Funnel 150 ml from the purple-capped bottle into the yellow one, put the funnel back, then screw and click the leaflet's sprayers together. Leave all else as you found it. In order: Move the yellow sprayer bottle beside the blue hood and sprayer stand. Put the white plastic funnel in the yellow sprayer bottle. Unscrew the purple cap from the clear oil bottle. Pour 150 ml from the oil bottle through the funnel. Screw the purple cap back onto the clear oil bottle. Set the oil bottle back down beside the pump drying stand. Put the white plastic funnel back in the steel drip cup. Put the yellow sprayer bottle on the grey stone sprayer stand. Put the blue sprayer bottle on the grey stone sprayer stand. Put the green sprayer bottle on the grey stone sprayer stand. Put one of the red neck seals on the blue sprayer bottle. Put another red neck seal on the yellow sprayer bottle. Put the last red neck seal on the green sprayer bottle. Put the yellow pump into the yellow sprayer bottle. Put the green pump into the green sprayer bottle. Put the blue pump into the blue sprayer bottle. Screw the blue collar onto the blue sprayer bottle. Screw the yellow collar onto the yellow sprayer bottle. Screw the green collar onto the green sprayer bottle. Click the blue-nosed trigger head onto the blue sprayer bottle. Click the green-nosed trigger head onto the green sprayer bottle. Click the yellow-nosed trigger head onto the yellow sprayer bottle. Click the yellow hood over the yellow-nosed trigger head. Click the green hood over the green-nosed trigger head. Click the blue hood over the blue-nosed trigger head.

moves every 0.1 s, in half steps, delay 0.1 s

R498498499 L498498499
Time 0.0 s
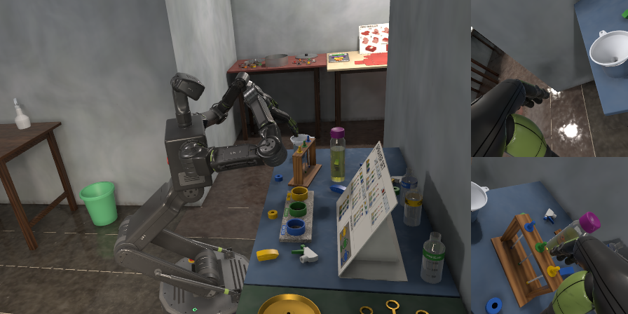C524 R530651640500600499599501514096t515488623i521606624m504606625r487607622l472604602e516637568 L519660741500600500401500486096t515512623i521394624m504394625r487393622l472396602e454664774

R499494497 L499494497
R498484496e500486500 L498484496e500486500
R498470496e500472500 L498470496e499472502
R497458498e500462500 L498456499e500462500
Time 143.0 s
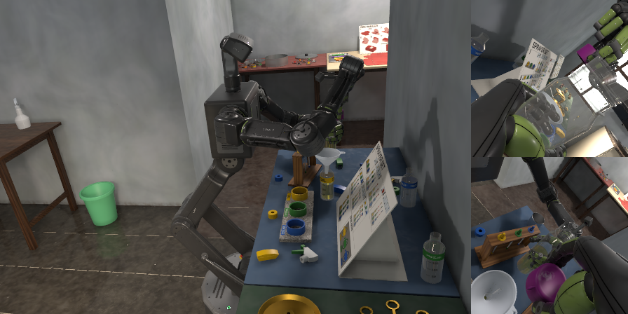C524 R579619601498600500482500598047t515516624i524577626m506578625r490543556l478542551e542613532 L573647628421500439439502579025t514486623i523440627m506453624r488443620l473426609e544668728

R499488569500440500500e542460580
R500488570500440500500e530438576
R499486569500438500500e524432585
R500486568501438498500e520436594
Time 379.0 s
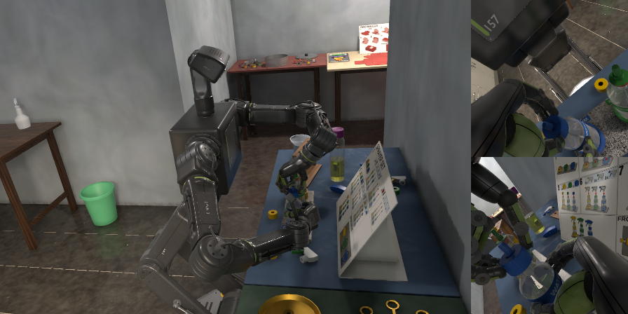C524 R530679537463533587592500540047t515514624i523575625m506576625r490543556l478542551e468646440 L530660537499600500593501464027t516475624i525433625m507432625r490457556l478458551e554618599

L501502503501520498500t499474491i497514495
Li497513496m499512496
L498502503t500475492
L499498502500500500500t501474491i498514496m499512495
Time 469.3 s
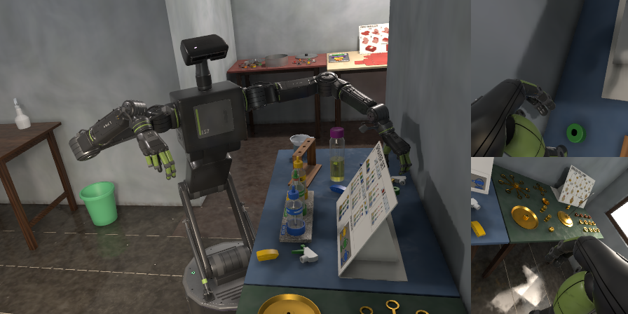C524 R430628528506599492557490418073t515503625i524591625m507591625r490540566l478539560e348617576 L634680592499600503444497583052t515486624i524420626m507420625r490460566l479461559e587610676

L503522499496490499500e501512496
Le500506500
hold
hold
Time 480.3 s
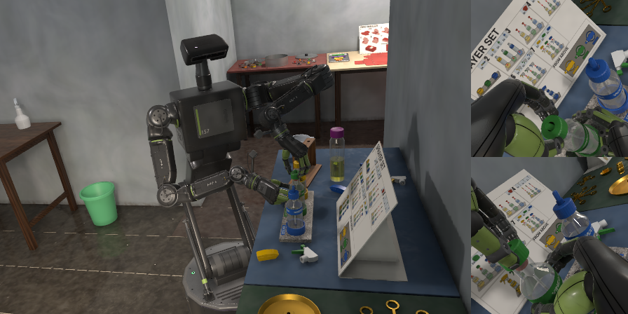C524 R535678566593533514515500401047t515514624i524576625m506576625r490543556l478542551e413683590 L536659566500600501422499562027t515475624i524433625m506432625r489457556l478458551e571591630

L498500503499552502500
L498500503500558500500
L499500502500548500500
L499500502500532500500
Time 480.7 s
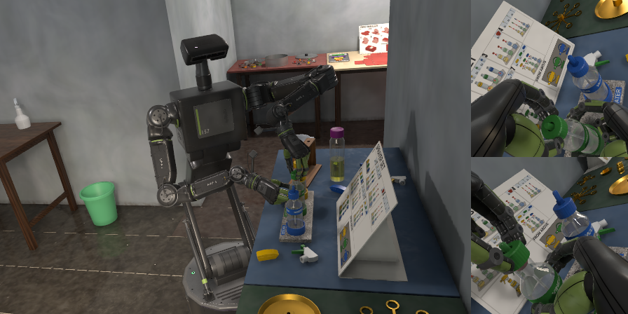C524 R535678567593533514515500401047t515514624i524576626m506576625r490543556l478542551e413683590 L536659566500600501449499586027t515475624i524433625m506432625r489457556l478458551e576594638

hold
L496498502500504500500
hold
hold
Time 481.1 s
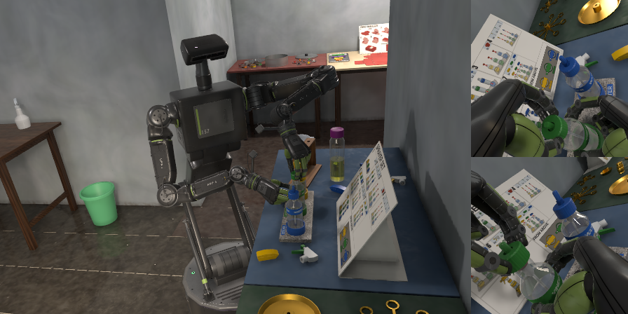C524 R535678566593533514515500401047t515514624i524576626m506576625r490543556l478542551e413683590 L536660566500600502459499591027t515475624i524433625m506432625r489457556l478458551e578595641

Lt501483495i498509497m500509497
Lt500497500i500502500m500502500
Lt500502500i500498500m500498500
Lt500503500i500496500m500496500
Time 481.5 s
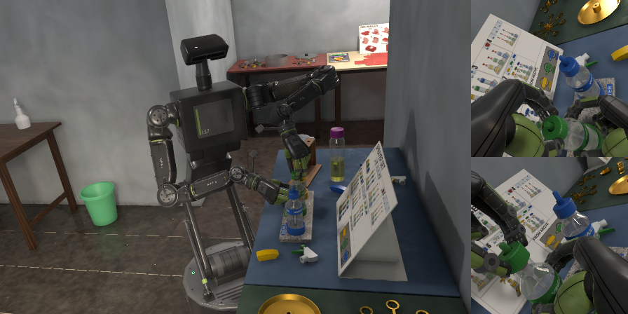C524 R535678567593533514515500401047t515513624i524576626m506575625r490543556l478542551e413683590 L536660566500600501459499591030t514477624i524433626m506432625r489457556l478458551e579595642

Lt500506500i500491500m500492500r500501501l500501501
Lt500510500i500488500m500489500r500500503l500500503
Lt500507500i500492500m500493500r500502506l500501504
Lr500501503l501503504
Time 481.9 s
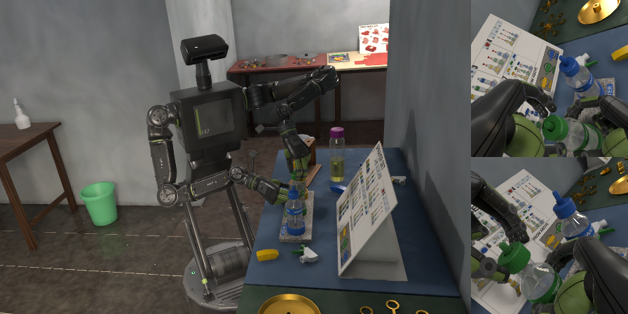C524 R535678567593533514515500401047t515513624i524576626m506576625r490543556l478542551e413683590 L536660566500600501458499591048t514484624i524422626m506422625r490458558l478459553e579595642

Lr501503504l501502504
Lr500501505l501501503
L497498501498492499500
L497498501498470499500r500500502l500500502
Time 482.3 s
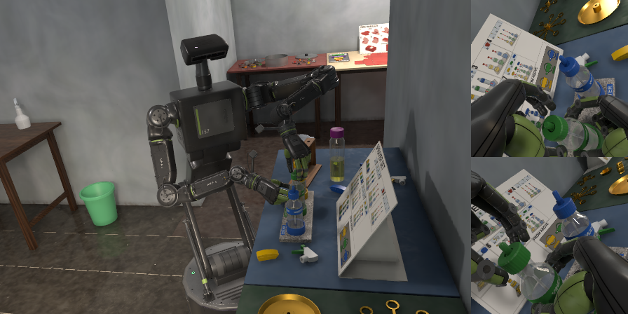C524 R535678567593533514515500401047t515513624i524576626m506576625r490543556l478542551e413683590 L536660566500600501458499591051t514486624i524421626m506420625r490460565l478461558e579595642

L497498501500446500500r500500501e475484456
L497498501499420502500
L497498501500400500500e448486421
L497498501500392500500l501500500
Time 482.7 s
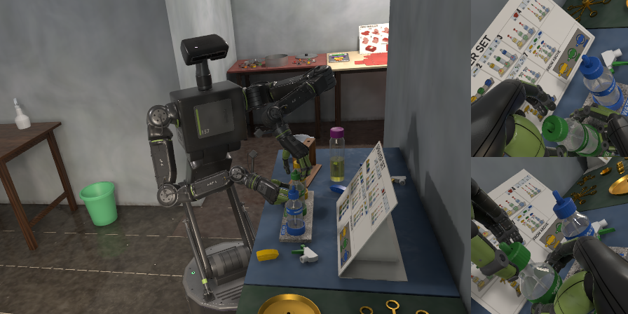C524 R535678567593533514515500401047t515513624i524576626m506576625r490543556l478542551e413683590 L536660566499600500421499562051t514486624i524421626m506420625r490460566l478461559e573593633

L497498501500392500500e436488427
L498500503503394499500e431470441
L498496503503402499500e434468452
L497494501501422498500e448474467
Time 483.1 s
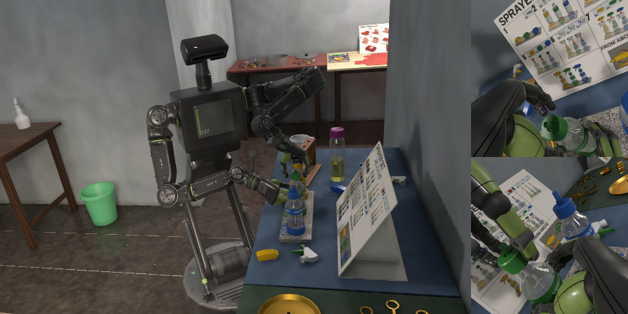C524 R535678566593533514515500401047t515513624i524576626m506575625r490543556l478542551e413683590 L536660566499600501401499487051t514486624i524421626m506420625r490460566l479461559e560589618

L500496500500448500500
L499498502500474500500
hold
L499498502
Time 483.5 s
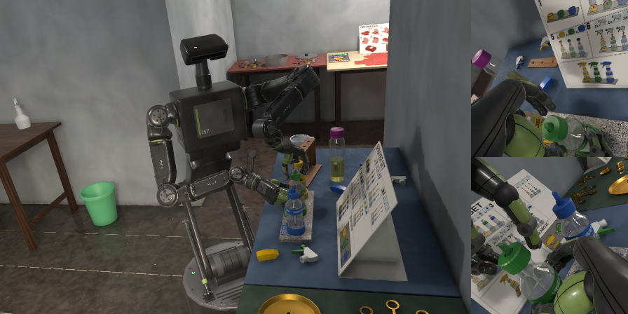C524 R535678566593533514515500401047t515513624i524576626m506575625r490543556l478542551e413683590 L535660566499600501411499455051t514486624i524421626m506420625r490460566l479461559e553587613

hold
Lt501490500i500510500m500510500
Lt501488500i500512500m500512500
Lt500488500i499512500m500512500
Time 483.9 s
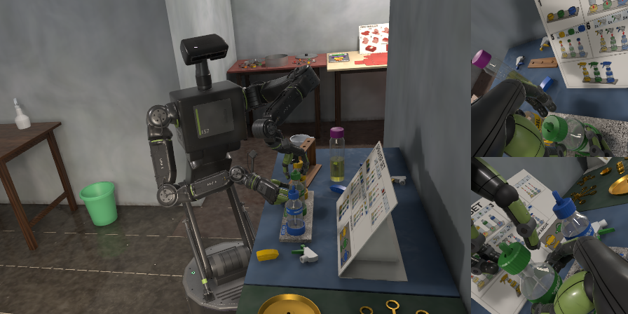C524 R535678566593533514515500401047t515513624i524576626m506575625r490543556l478542551e413683590 L536660566499600501410500456041t515482624i524426626m506426626r490460566l479461559e553587613

Lt500495500m500505500
Lt500498499i499502499m500502499
Lt501484495i499507497m500508496r500499498l500500498
Lt503471490i498513495m499514494r500500497
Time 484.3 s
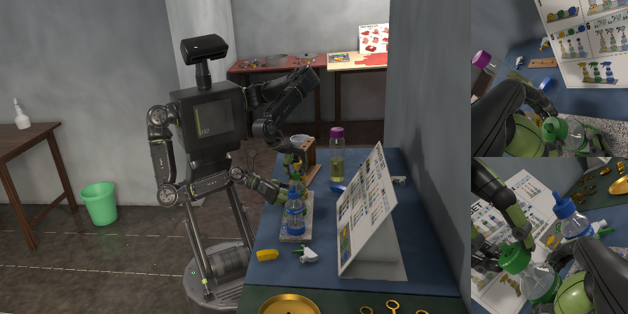C524 R535678566593533514515500401047t515513624i524576626m506576625r490543556l478542551e412683590 L536660566499600501410500456031t515477624i523433625m506431626r490460566l479461559e553587613

Lt502473492i499512497r500500497l501500497
L499498502500508500500t502478494i499510497m500511496r500500497
L499498502500528500500r500500497l501499498e505488511
L498498503498552499500r500500497l500500498
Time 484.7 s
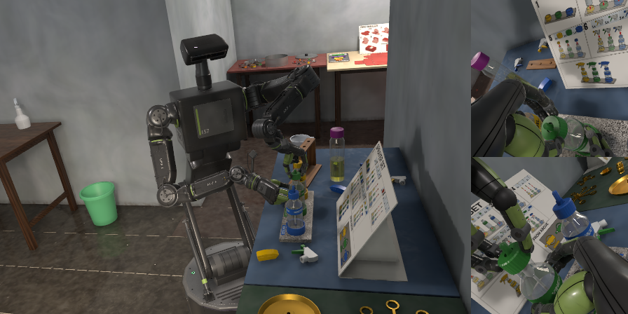C524 R535678566593533514515500401047t515513624i524576626m506575625r490543556l478542551e413683590 L536660566499600501408499460028t516475624i524434625m506432625r490460562l479461556e553587613

L498498503498578499500t502477493i498511497m500512496r500500497l500500498
L499498502500596500500t502473491i498513497m500514495l500500498
L499498502500600500500t502470489i498514496m499515494r500499497l500499498e549490556
L499498502500600500500t503469488i498515495m499516493l500499498
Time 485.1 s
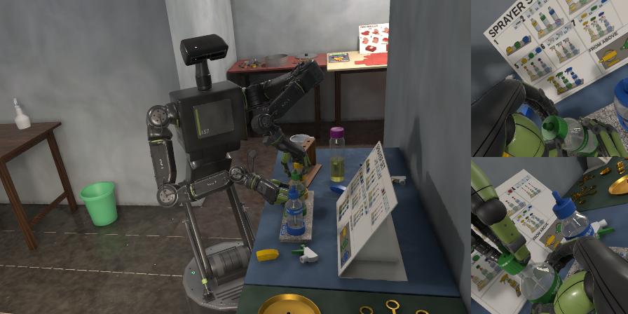C524 R535678567593533514515500401047t515513624i524576626m506576625r490543556l478542551e413683590 L536660566499600501402499520028t515475624i524434625m506432625r490460559l479460553e559584620

L499498502500602500500e558504574
L498498503499602502500r500499499l500499499
L499498504497602501500
L501498503498596499500e549524580
